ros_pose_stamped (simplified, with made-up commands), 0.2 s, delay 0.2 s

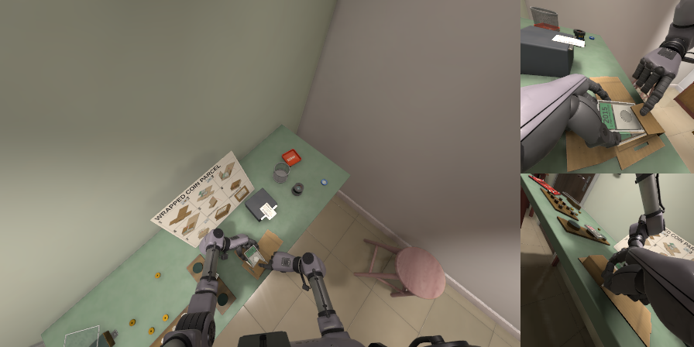R 159 -59 876, 7 33 -94, 21 92 34, 0, tips 33 78 94, 26 110 121, 5 40 64, -11 38 58, -27 36 55. L 217 40 881, -59 -45 -67, -67 74 9, 37, tips 14 -11 124, 24 -83 126, 5 -43 65, -12 -41 58, -27 -38 54. Base. Camera 219 -5 1834, 40 -4 -91, -9 -100 0
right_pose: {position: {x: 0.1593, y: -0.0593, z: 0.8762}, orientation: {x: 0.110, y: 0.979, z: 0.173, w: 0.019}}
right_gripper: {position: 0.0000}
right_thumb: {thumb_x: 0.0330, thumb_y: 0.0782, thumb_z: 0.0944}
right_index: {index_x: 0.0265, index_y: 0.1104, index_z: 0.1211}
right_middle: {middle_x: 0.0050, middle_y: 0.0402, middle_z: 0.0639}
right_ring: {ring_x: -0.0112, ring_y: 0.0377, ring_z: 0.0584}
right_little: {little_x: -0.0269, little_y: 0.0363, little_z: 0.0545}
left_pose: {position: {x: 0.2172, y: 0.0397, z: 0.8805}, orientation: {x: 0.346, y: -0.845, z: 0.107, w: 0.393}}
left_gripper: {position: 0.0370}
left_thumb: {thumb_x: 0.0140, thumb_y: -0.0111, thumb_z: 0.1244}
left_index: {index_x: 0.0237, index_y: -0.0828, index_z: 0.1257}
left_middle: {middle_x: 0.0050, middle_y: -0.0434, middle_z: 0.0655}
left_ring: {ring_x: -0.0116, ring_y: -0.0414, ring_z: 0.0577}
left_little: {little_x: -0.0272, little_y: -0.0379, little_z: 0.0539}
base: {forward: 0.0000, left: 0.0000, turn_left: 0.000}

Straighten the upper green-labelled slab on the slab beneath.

right_pose: {position: {x: 0.1592, y: -0.0596, z: 0.8759}, orientation: {x: 0.110, y: 0.979, z: 0.171, w: 0.019}}
right_thumb: {thumb_x: 0.0331, thumb_y: 0.0776, thumb_z: 0.0949}
right_index: {index_x: 0.0265, index_y: 0.1092, index_z: 0.1216}
right_middle: {middle_x: 0.0050, middle_y: 0.0402, middle_z: 0.0638}
right_ring: {ring_x: -0.0111, ring_y: 0.0377, ring_z: 0.0583}
right_little: {little_x: -0.0266, little_y: 0.0364, little_z: 0.0549}
left_pose: {position: {x: 0.2040, y: 0.0468, z: 0.8801}, orientation: {x: 0.434, y: -0.802, z: 0.152, w: 0.381}}
left_gripper: {position: 0.0219}
left_thumb: {thumb_x: 0.0170, thumb_y: -0.0221, thumb_z: 0.1234}
left_index: {index_x: 0.0227, index_y: -0.0718, index_z: 0.1247}
left_middle: {middle_x: 0.0050, middle_y: -0.0444, middle_z: 0.0625}
left_ring: {ring_x: -0.0116, ring_y: -0.0426, ring_z: 0.0557}
left_little: {little_x: -0.0273, little_y: -0.0395, little_z: 0.0512}
